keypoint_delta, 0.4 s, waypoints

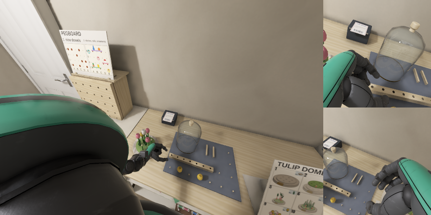R 400 237 117, -40 91 12, 29 1 96, 30, tips 15 24 125, 21 69 126, 4 70 125, -12 70 122, -28 72 109. L 19 553 297, 82 57 2, 3 0 -100, 22, tips 15 -21 125, 15 -72 125, 6 -43 74, -10 -40 66, -21 -39 59. Base. Head 42 38. Camera 717, 0 62 79, 100 0 0

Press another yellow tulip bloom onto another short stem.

R500500501501500503499500495t500500500i500500500m500499500l500500500 L542601429507496553482496558t500501500i500501500m500500500r500500500l500500500 B500500500
